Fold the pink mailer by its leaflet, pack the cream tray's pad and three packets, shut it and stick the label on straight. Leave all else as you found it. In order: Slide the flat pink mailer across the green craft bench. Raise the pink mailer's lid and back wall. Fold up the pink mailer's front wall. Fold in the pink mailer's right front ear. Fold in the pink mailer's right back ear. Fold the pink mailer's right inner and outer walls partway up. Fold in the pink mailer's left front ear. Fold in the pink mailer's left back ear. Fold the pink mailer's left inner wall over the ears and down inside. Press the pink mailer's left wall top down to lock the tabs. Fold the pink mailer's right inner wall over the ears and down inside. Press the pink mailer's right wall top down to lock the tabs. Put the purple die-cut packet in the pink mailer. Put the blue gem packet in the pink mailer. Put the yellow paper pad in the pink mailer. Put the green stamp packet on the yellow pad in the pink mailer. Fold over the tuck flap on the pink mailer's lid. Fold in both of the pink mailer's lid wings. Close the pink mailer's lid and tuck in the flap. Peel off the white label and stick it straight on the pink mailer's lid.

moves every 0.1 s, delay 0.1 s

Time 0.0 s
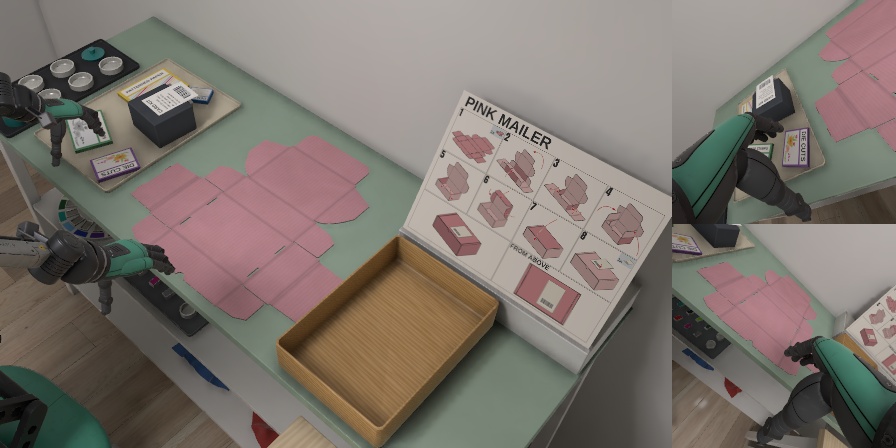C548 R412744432500600500557500582096t515488623i521606624m504606625r487607622l472604602e369633363 L364748526501600500442501418096t515512623i521394624m504394625r487393622l472396602e275743504

hold
R500497500e500498499 L500497500
R500490500e500492497 L500489500e502494491
R500481499e500485495 L500480500e503486485
R500474499e499477496 L499474499e504480484
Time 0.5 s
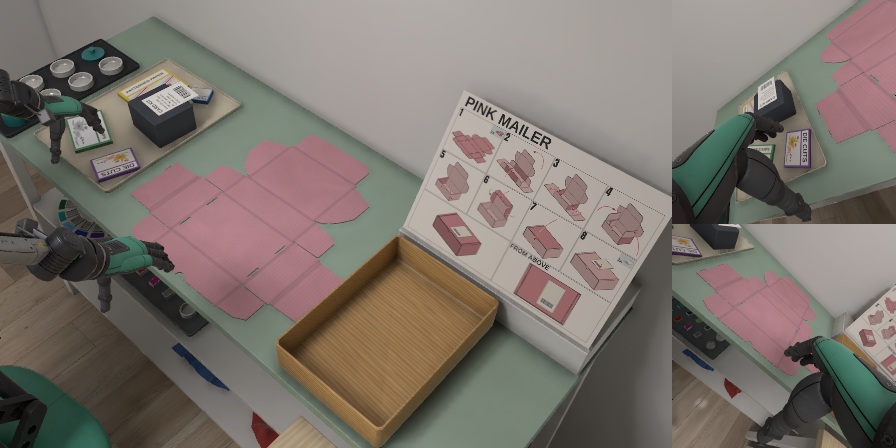C548 R412740432500600500557500582096t515488623i521606624m504606625r487607622l472604602e368629363 L364744526501600500442501418096t515512623i521394624m504394625r487393622l472396602e277740501

R499472499e498474499 L499472499e503477487
R499474500e499475500 L500475499e503478489
R500477501e501478498 L500478501e501479490
R501480501e503482496 L500480501e500479490
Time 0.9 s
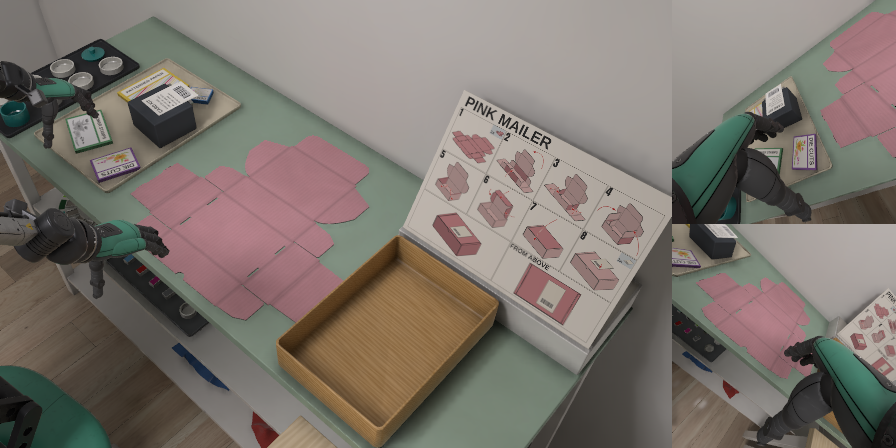C548 R411729432500600500557500582096t515488623i521606624m504606625r487607622l472604602e368619363 L364733526501600500442501418096t515512623i521394624m504394625r487393622l472396602e278731496

R500480500e503482495 L500480500e501480490
R500481499e504484494 L501481499e501480489
R500486500e509492487 L500487499e499482487
Re508500489 Le499491488
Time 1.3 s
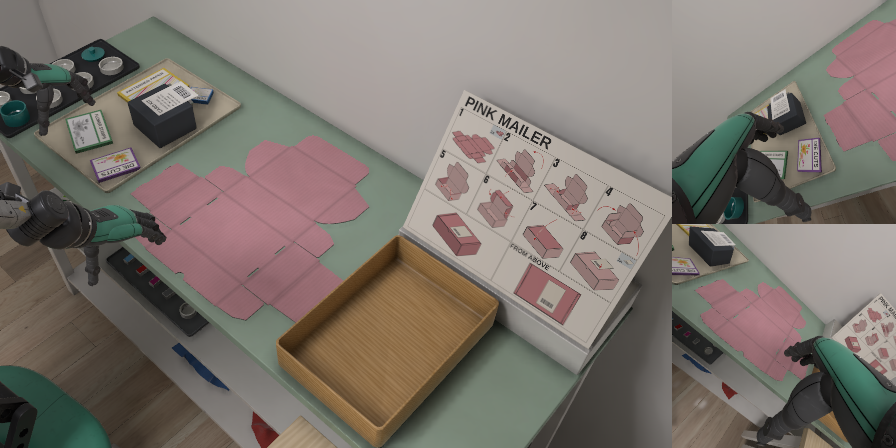C548 R412721432500600500557500582096t515488623i521606624m504606625r487607622l472604602e370613360 L364725526501600500442501418096t515512623i521394624m504394625r487393622l472396602e278723492

L500500500
hold
hold
hold
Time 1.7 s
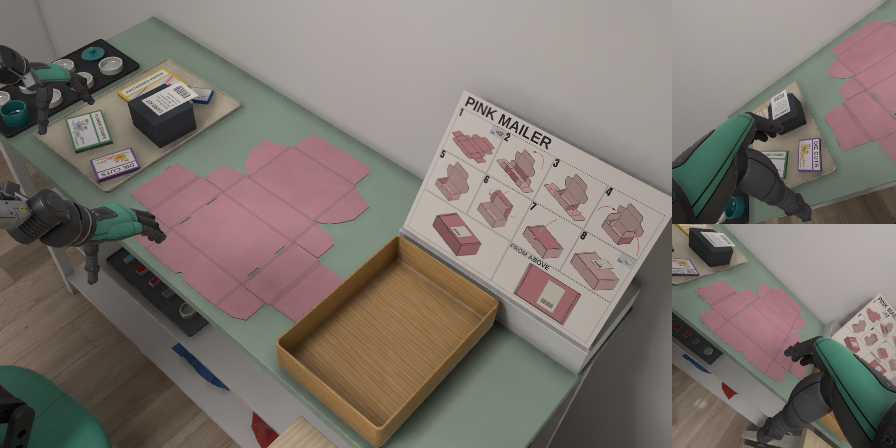C548 R412722432500600500557500582096t515488623i521606624m504606625r487607622l472604602e371614358 L364726526501600500443501418096t515512623i521394624m504394625r487393622l472396602e278722490

hold
R500499500
R502500502500499499500
R504502506500498498500
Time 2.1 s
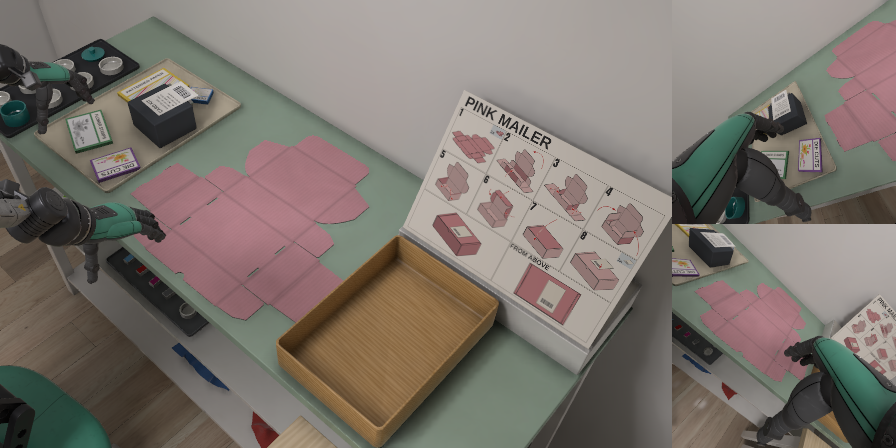C548 R412721432500600500557500582096t515488623i521606624m504606625r487607622l472604602e371613358 L364725526501600501443501418096t515512623i521394624m504394625r487393622l472396602e278722490

R506503510499497498500
R508504513499496497500e515515497
R509504517499496496500
R511504520500495495500
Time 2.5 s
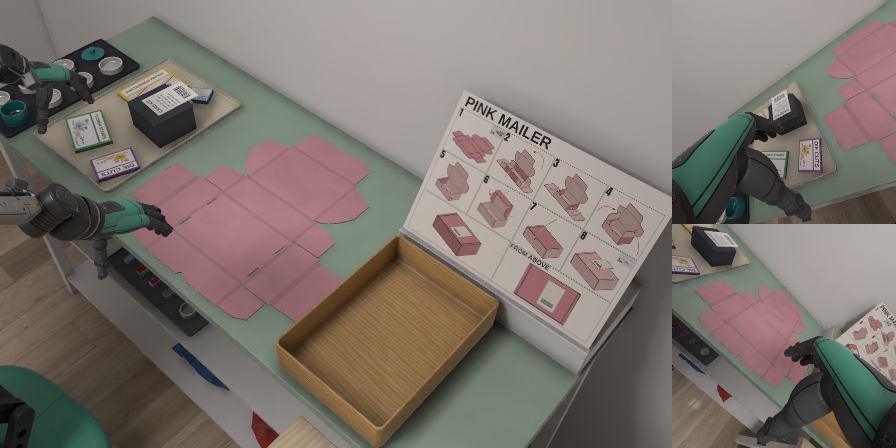C548 R415723437504600500553498585096t515488623i521606624m504606625r487607622l472604602e375617358 L364725526501600501443501418096t515512623i521394624m504394625r487393622l472396602e278722490

R513504523500495494500e522530495
R513504527500495493500e524537495
R514502531501496492500e524541497
R515501532501497492500e524542501
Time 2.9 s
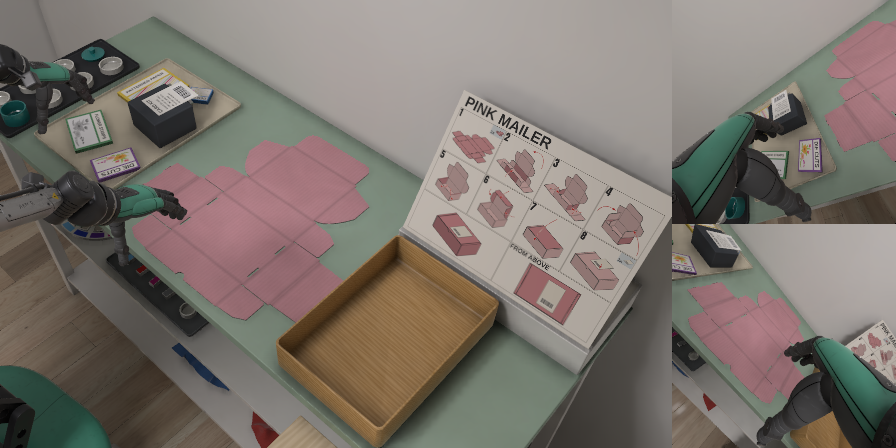C548 R421725448514599500546494588096t515488623i521606624m504606625r487607622l472604602e387633356 L364726526501600501443501418096t515512623i521394624m504394625r487393622l472396602e278722490

R516500534501497493500e524546505
R516498535501498493500e522549507
R515498535502500494500e520552512
R514497535502501494500
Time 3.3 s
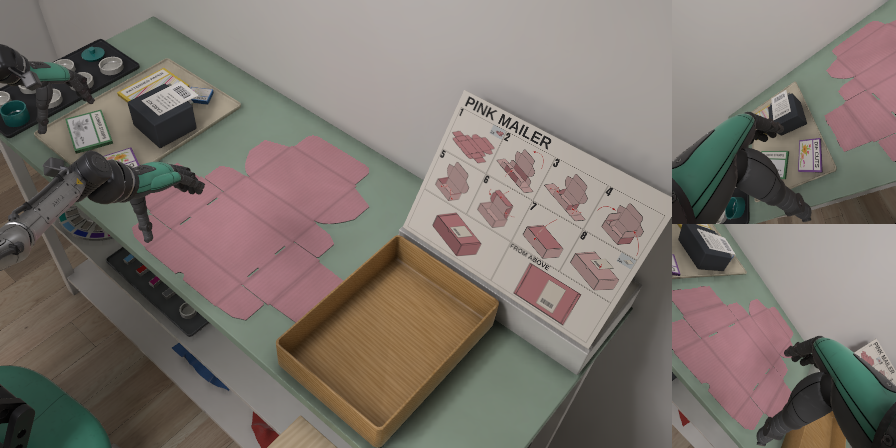C548 R427725461522598502543489589096t515488623i521606624m504606625r487607622l472604602e394647358 L364726526501600501443501418096t515512623i521394624m504394625r487393622l472396602e278722490

R514496533501502495500
R512499531500504497500
R509500528500505499500e506556524
R507501525500505501500e502553527
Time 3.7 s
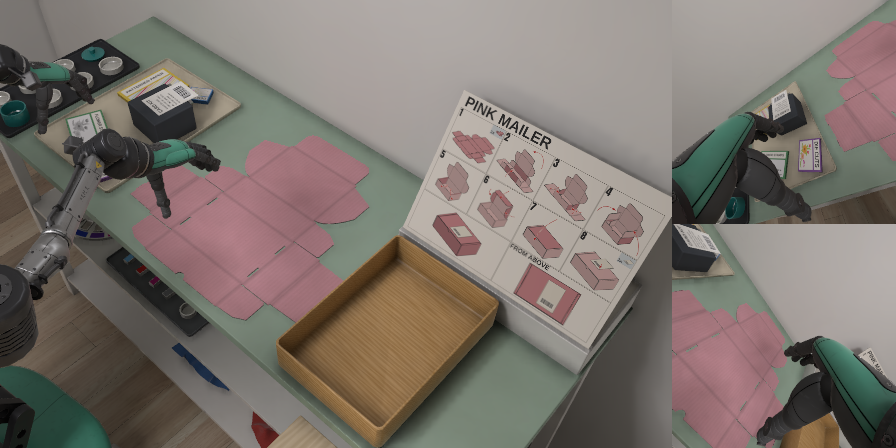C548 R432724474526597501547486587096t515488623i521606624m504606625r487607622l472604602e400670365 L364726526501600501443501418096t515512623i521394624m504394625r487393622l472396602e278722490

R504504521499505503500e498550529
R501505520498506505500e495546532
R497508517497505506500e492544533
R495510514496504507500e489540533
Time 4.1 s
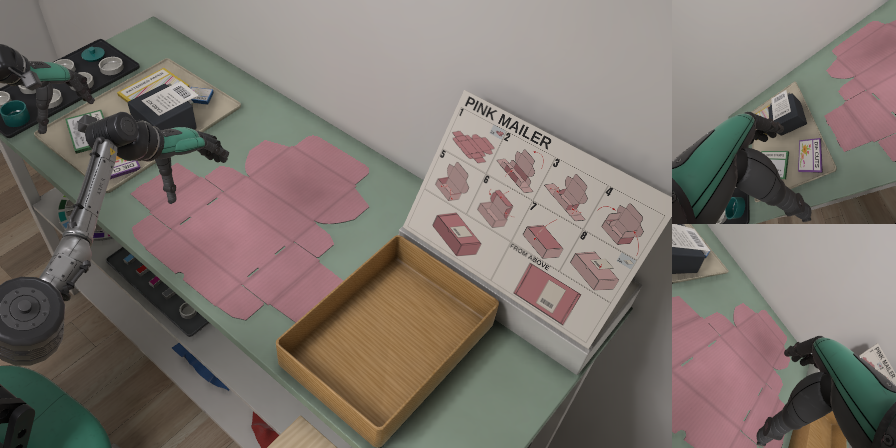C548 R434726482520598497554491584096t515488623i521606624m504606625r487607622l472604602e400690377 L364725526501600501443501418096t515512623i521394624m504394625r487393622l472396602e278722490

R491513512496504509500e487536532
R489513511496503510500e485531531
R486513510496502510500e484527529
R485512508496501510500e485523527
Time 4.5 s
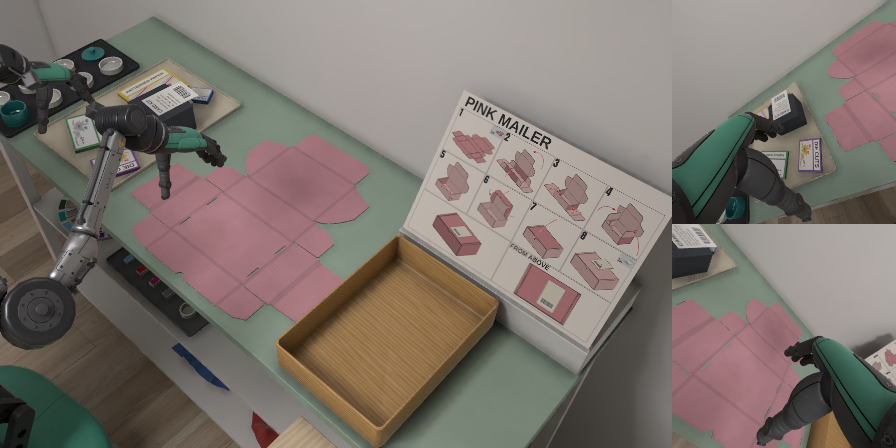C548 R429732487504599490559505581096t515488623i521606624m504606625r487607622l472604602e393708393 L364725526501600501443501418096t515512623i521394624m504394625r487393622l472396602e278722490

R485512507496501509500e486519524
R485511506496500508500e487515521
R487508505497500507500e488511518
R489506504497500506500e491508514
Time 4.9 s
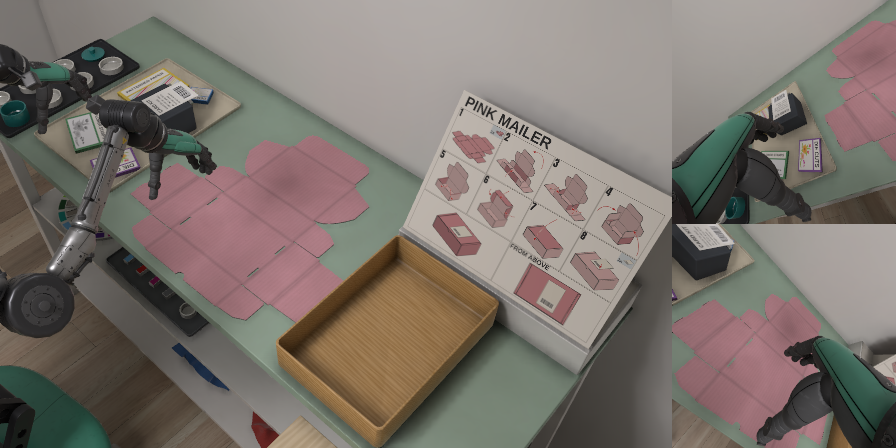C548 R423736489493599486558516580096t515488623i521606624m504606625r487607622l472604602e388714400 L364725526501600501443501418096t515512623i521394624m504394625r487393622l472396602e278722490

R492504502498499504500e494506510
R495502501499499502500
hold
hold
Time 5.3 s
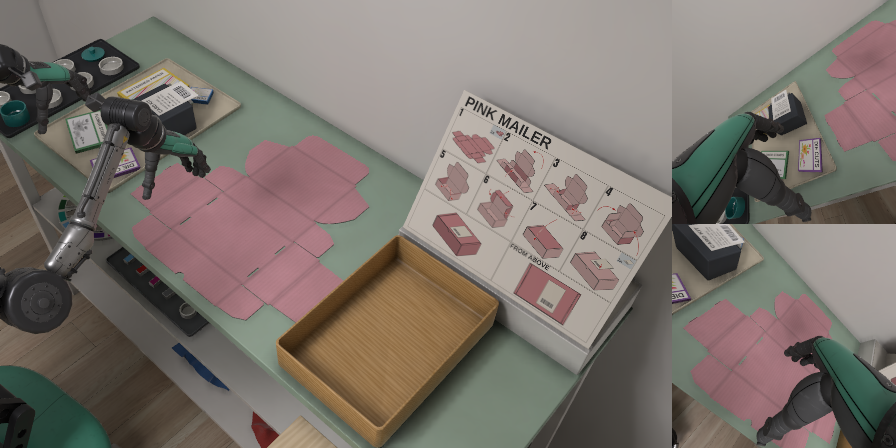C548 R420738490488598483556521580096t515488623i521606624m504606625r487607622l472604602e385716404 L364726526501600501443501418096t515512623i521394624m504394625r487393622l472396602e278722490

hold
B500498499
B501491498
B503480495
B505469493
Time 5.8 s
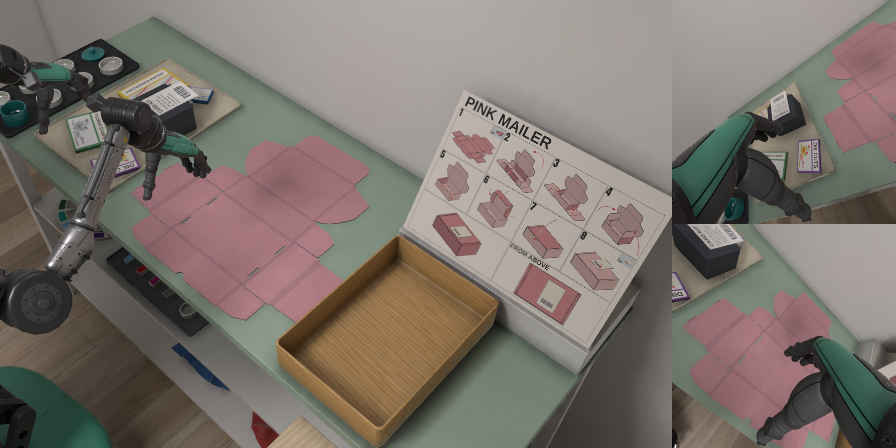C548 R422737488489598483557520580096t515488623i521606624m504606625r487607622l472604602e389716402 L366725524501600500442501419096t515512623i521394624m504394625r487393622l472396602e282722488

B506460490
B506453489
B507446487
B508442486
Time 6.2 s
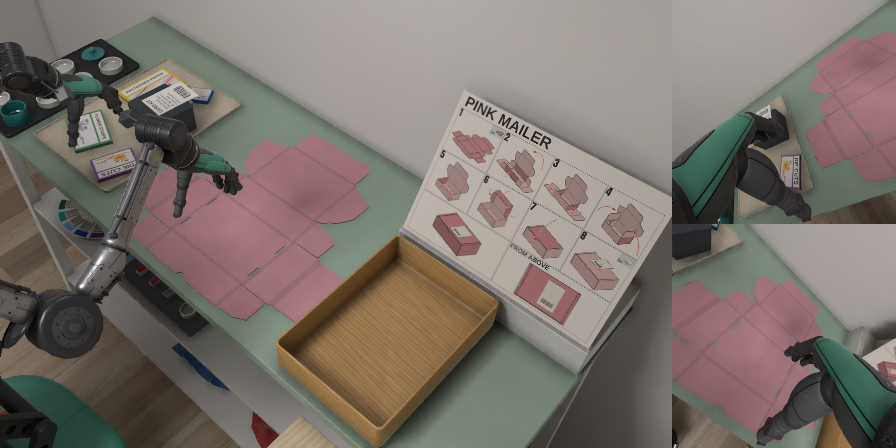C548 R439738477488598483559521578096t515488623i521606624m504606625r487607622l472604602e400716394 L384726514501600500440501420096t515512623i521394624m504394625r487393622l472396602e295722483

B508439485
B508439485
B508440485
B508445486
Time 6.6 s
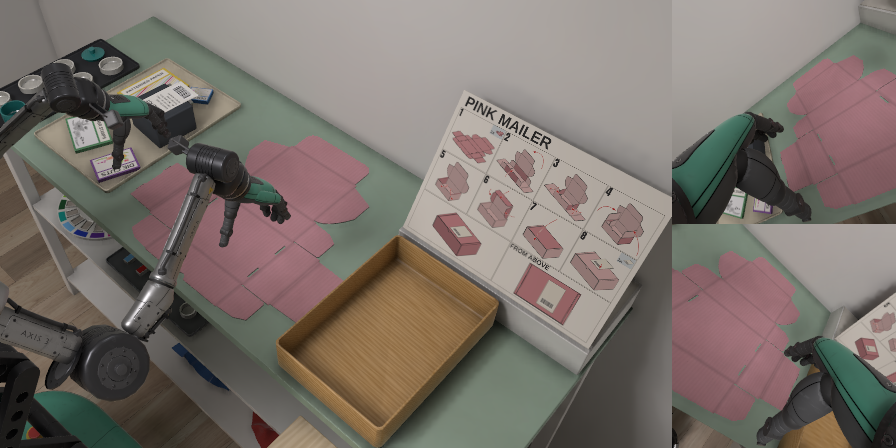C548 R466738456487598484562521575096t515488623i521606624m504606625r487607622l472604602e425716373 L413725496501600501436501423096t515512623i521394624m504394625r487393622l472396602e325722468

B507450488
B506458490
B504466492
B503477494
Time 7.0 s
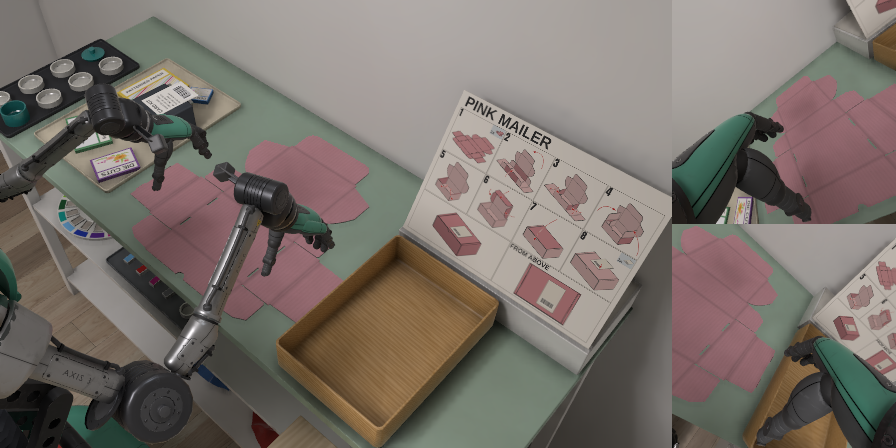C548 R481738443486598485564521574096t515488623i521606624m504606625r487607622l472604602e436716363 L430726485500600501434501425096t515512623i521394624m504394625r487393622l472396602e339722460

B502487497
hold
hold
hold
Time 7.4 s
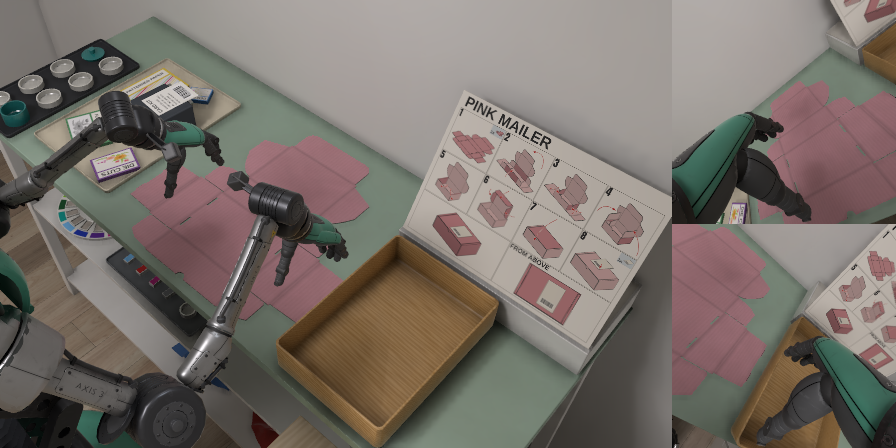C548 R485738440486598485565521573096t515488623i521606624m504606625r487607622l472604602e441716359 L434725482501600501434501425096t515512623i521394624m504394625r487393622l472396602e345722456

hold
hold
hold
hold
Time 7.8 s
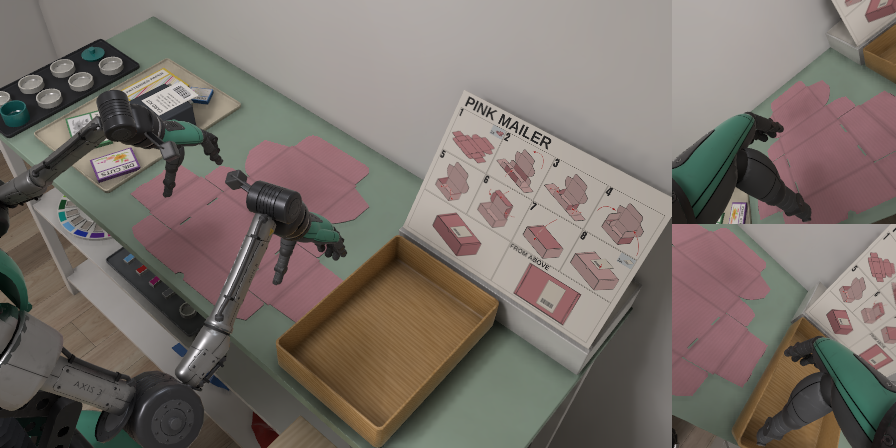C548 R485738440486598485565521573096t515488623i521606624m504606625r487607622l472604602e442716359 L434725482501600501434501425096t515512623i521394624m504394625r487393622l472396602e345722456

hold
R501512515 L490512520498500501500e485498523
R503525529 L480524539497500503500e470495545
R503532538 L474532552495499504500e462490554
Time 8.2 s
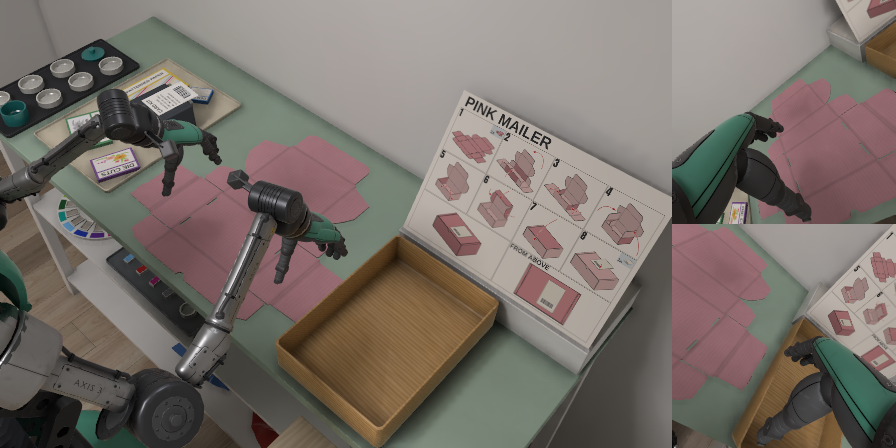C548 R486741443486598485565521573096t515488623i521606624m504606625r487607622l472604602e441716360 L432728486500600499433499425096t515512623i521394624m504394625r487393622l472396602e343722459

R503532539 L474532552495499504500e467490540
R503532538 L475531551495500504500e474494524
R503529534 L475530549495500504500e480497514
R502519521 L475531548495500504500e484497511
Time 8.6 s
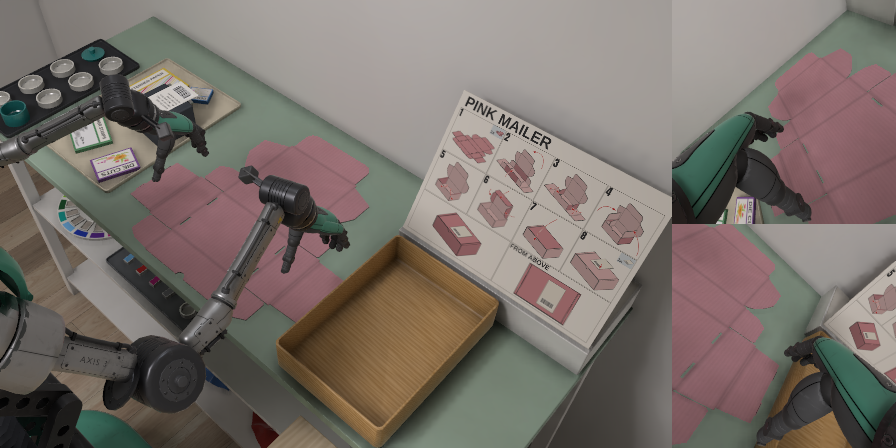C548 R487754459486598484565522573096t515488623i521606624m504606625r487607622l472604602e440716373 L421741507493599492434490426096t515512623i521394624m504394625r487393622l472396602e330719476

L475530548496500504500e487495511
R500501501 L475530549496500504500
L477528546496499503500
L485518530
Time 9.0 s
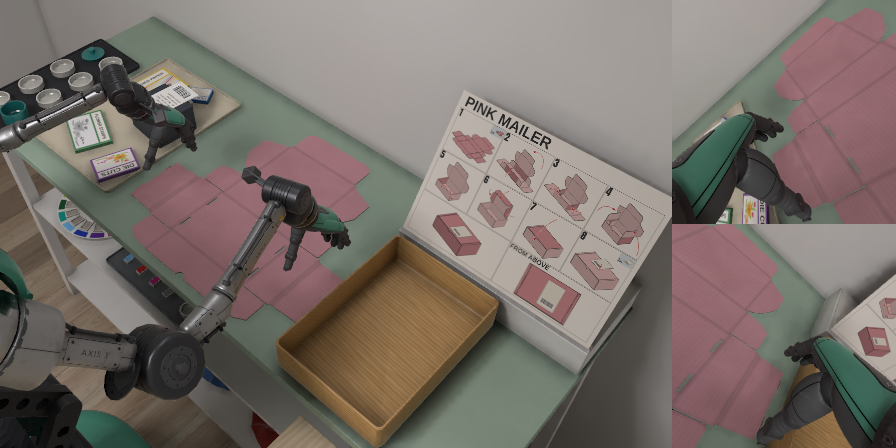C548 R487757463486598484565521573096t515488623i521606624m504606625r487607622l472604602e439716378 L411754527487598486435481427096t515512623i521394624m504394625r487393622l472396602e325717480

R500500500
L499500500501500500500
hold
hold
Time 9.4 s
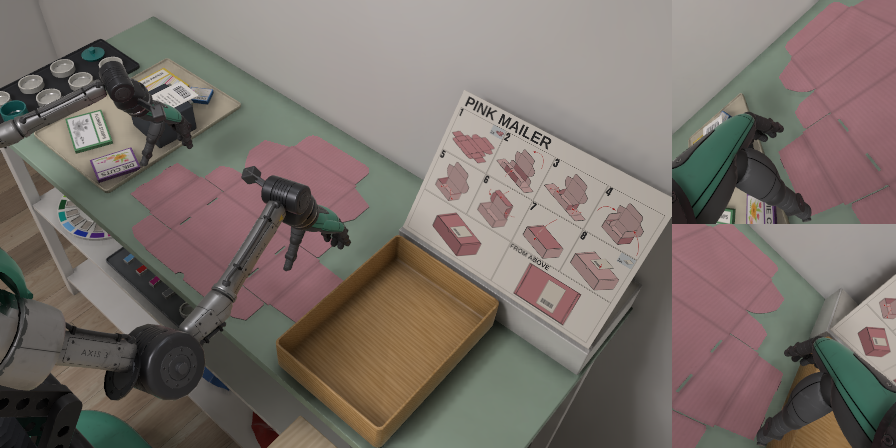C548 R487757463487598484565521573096t515488623i521606624m504606625r487607622l472604602e439716378 L408757532487598484435479426096t515512623i521394624m504394625r487393622l472396602e324716482

hold
R500520508 L505520507
R501540514 L508540512
R501548515 L509547512
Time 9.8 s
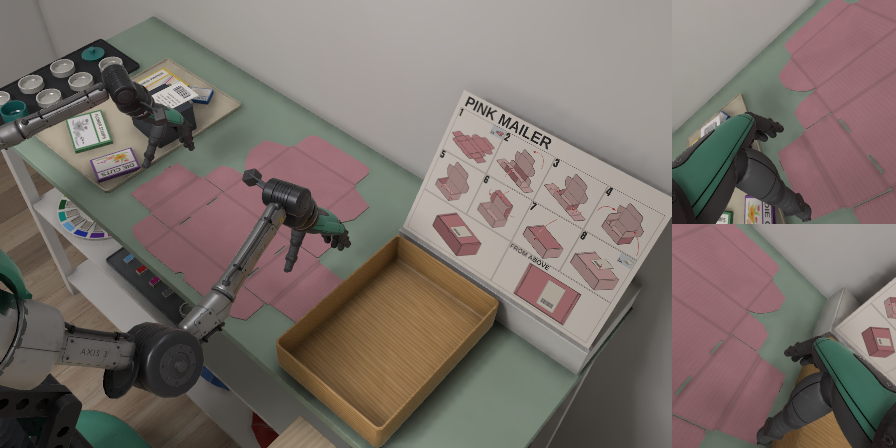C548 R487762464486598484565521573096t515488623i521606624m504606625r487607622l472604602e438716379 L409762534487598484436479426096t515512623i521394624m504394625r487393622l472396602e325715482

R502541512 L507540509500501500500
R501533507 L504531505
R500524502 L501524501
R500513500 L501513500
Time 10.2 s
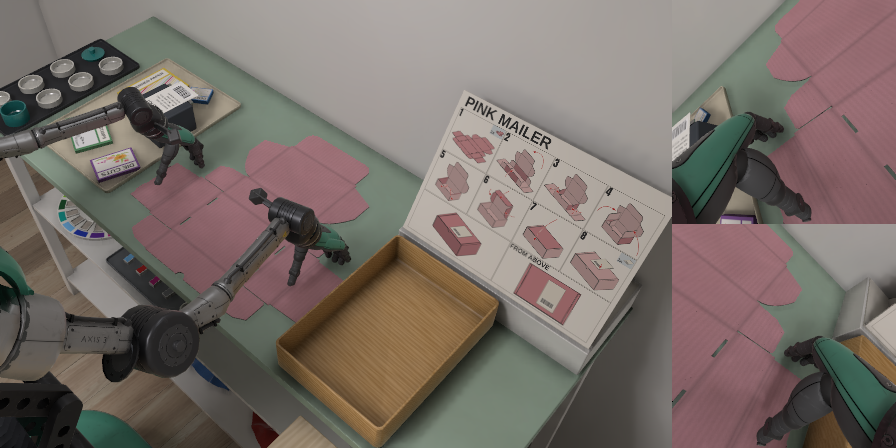C548 R488779469486598484565521573096t515488623i521606624m504606625r487607622l472604602e435715386 L412779537486598484435479427096t515512623i521394624m504394625r487393622l472396602e332714480

hold
L499505499
R500504500
R499504499 L498504499m500498501
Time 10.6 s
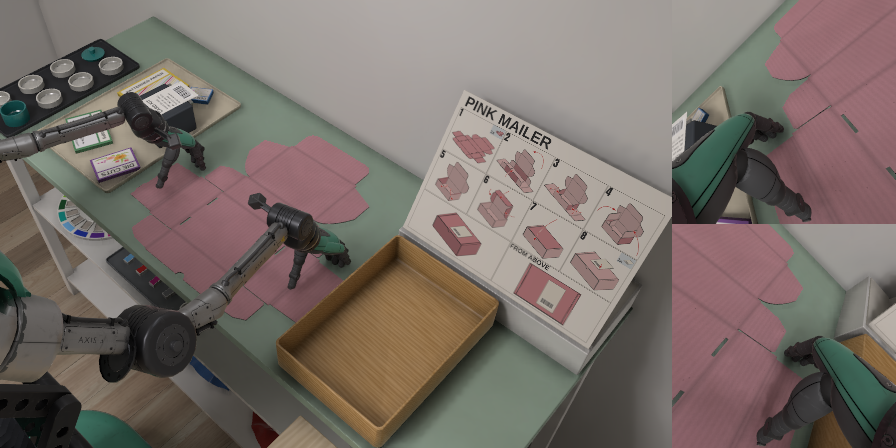C548 R488779469487598485565519574096t515488623i521606624m504606625r487607622l472604602e435715386 L412779537487598485435481427096t515512623i521394624m504395625r487393622l472396602e332714480

R494502494 L493502494
R488501488 L488501488
R481501482 L481501483m501500500
R477501479499501501500 L477501480499501501500m501503500
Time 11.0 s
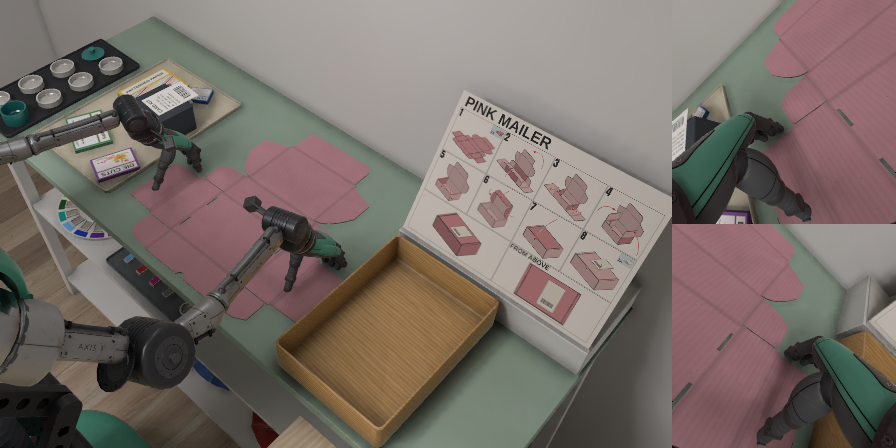C548 R484779465488598485565519573096t515488623i521606624m504608625r487607622l472604602e434719380 L408779533487598486435481427096t515512623i521394624m504390625r487393622l472396602e326718478

R475501478499502501500m500498501 L474501478499502501500
R475501478 L474500478498503501500m500503501
R475501478499502502500m500497501 L475500478498503501500m500503501
R474501478 L475501479499502501500
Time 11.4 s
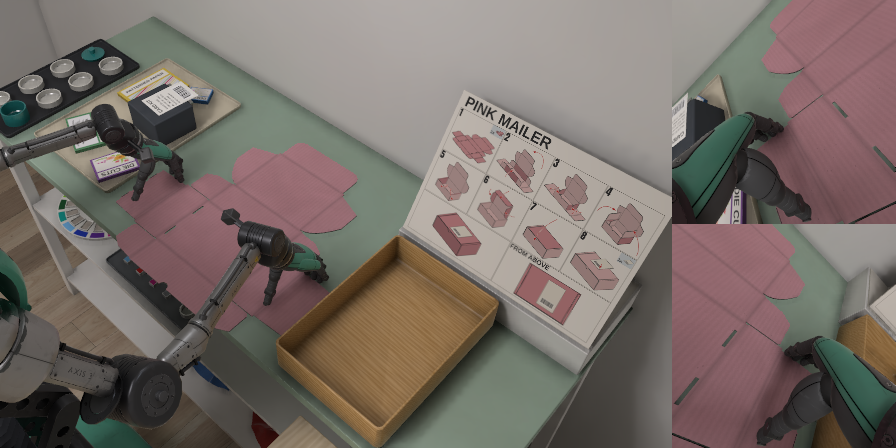C548 R475779457487598486567519572096t515488623i521606624m504608625r487607622l472604602e430724371 L399779526487598486433480429096t515512623i521394624m505392625r487393622l472396602e316722476

R474502477499502501500m501497501 L476501479499502501500m499503500e469504495
R475502477 L477500480499502501500
R476501478498502501500 L481500482
R478501479 L485501486
